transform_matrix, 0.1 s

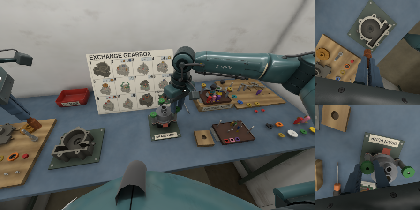R 449 -144 992, -1 0 -100, -43 90 0, 26. L 391 328 1101, 1 0 -100, -91 -42 -1, 5. Base. Head -9 45. Camera 110 -12 1363, 70 -11 -70, -15 -99 0
right matrix: -0.902 -0.431 -0.013 0.449 -0.431 0.902 -0.002 -0.144 0.012 0.004 -1.000 0.992; gripper: 0.026
left matrix: 0.420 -0.908 0.007 0.391 -0.908 -0.420 -0.001 0.328 0.004 -0.006 -1.000 1.101; gripper: 0.005
base: 0.000 0.000 0.000
head: -0.149 0.780

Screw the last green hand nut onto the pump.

right matrix: -0.903 -0.429 -0.013 0.449 -0.429 0.903 -0.002 -0.144 0.012 0.004 -1.000 0.989; gripper: 0.000
left matrix: 0.420 -0.908 0.007 0.391 -0.908 -0.420 -0.001 0.328 0.004 -0.006 -1.000 1.102; gripper: 0.000
